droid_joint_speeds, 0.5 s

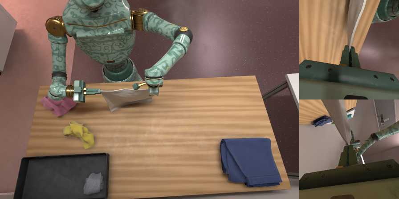R joints 45 18 -17 108 -108 85 125, 490 -25 289, 5 99 -10, -98 6 16, 2. L joints 122 44 -98 87 161 -133 1, 502 264 284, -18 0 -98, -98 4 18, 4. Torso joints 278. Base. Camera 882 211 1108, -36 3 -93, 10 99 0

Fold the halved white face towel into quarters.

[0.15, -0.02, -0.09, -0.44, 0.07, 0.03, -0.32, 0.99, -0.19, -0.26, 0.03, -0.53, -0.09, -0.05, -0.24, 0.94, 0.000, 0.000, 0.000, 0.000]
